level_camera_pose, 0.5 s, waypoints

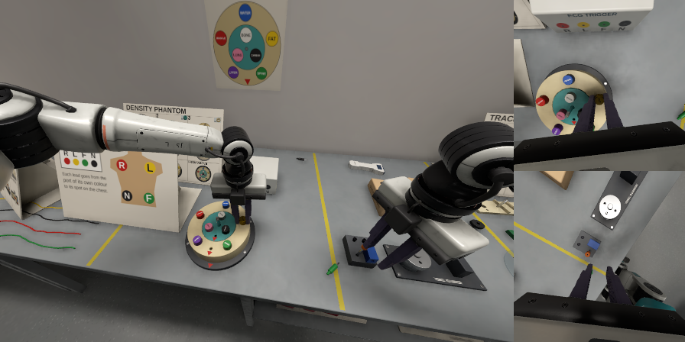R 260 374 160, 0 100 0, 24 0 -97, 33. L -43 446 292, 0 100 0, 100 0 -3, 20. Base. Head 0 41. Camera 513, 0 66 75, 100 0 0
R565594290500600500524500403033 L489611323500600500600500497020 B500500500 E500500

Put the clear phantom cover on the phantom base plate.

R566594291 L489610323500600500600500497033 E499501
